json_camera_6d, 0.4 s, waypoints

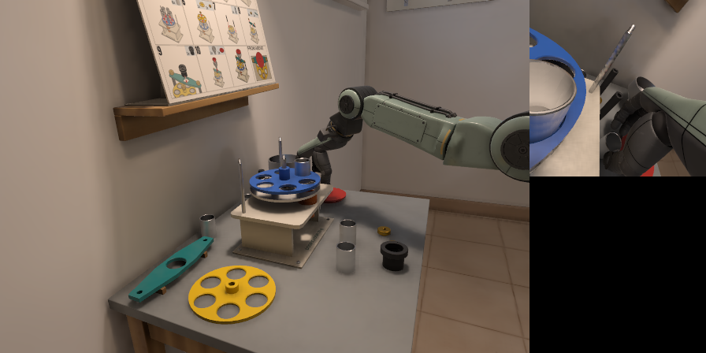R 131 30 924, 5 94 33, -59 -23 78, 40, tips 19 27 149, 31 85 150, 8 85 150, -14 49 80. Camera 397, -6 -94 -32
{"arm": {"position": [0.131, 0.030, 0.924], "rotation": [-0.808, 0.233, -0.541, -0.586, -0.234, 0.776], "gripper": 0.040, "thumb": [0.019, 0.027, 0.149], "index": [0.031, 0.085, 0.150], "middle": [0.008, 0.085, 0.150], "ring": [-0.014, 0.049, 0.080]}}

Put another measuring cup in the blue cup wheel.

{"arm": {"position": [0.132, 0.038, 0.927], "rotation": [-0.808, 0.233, -0.540, -0.586, -0.235, 0.776], "gripper": 0.027, "thumb": [0.020, 0.032, 0.148], "index": [0.031, 0.078, 0.150], "middle": [0.008, 0.079, 0.150], "ring": [-0.014, 0.049, 0.080]}}
